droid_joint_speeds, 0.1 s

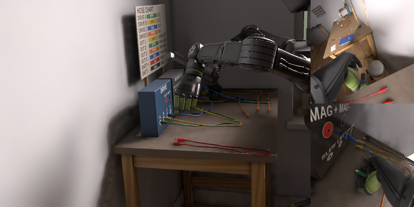R joints 111 38 -129 101 -102 92 -20, 497 -314 -4, 18 -3 -98, -11 -99 0, 13, tips 17 27 106, 18 67 108, 6 43 74, -10 40 66, -21 39 59. L joints 128 55 -121 111 -103 104 -39, 469 365 138, 24 0 -97, 0 -100 0, 9, tips 17 -30 107, 18 -64 108, 6 -43 74, -10 -40 66, -21 -40 60. Torso joints 257. Base. Camera 136 1535 504, 32 -91 -26, -95 -31 -7

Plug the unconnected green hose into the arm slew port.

[0.00, 0.00, 0.00, 0.00, 0.00, 0.00, 0.00, 0.91, 0.001, 0.052, 0.000, 0.000, -0.053, 0.008, 0.000, 0.000, 0.000, 0.000, 0.000, 0.000, 0.000, 0.000, 0.000, 0.00, 0.00, 0.00, 0.00, 0.00, 0.00, 0.00, 0.91, 0.000, 0.000, 0.000, 0.000, 0.000, 0.000, 0.000, 0.000, 0.000, 0.000, 0.000, 0.000, 0.000, 0.000, 0.000, 0.000, 0.000, 0.000, 0.00]
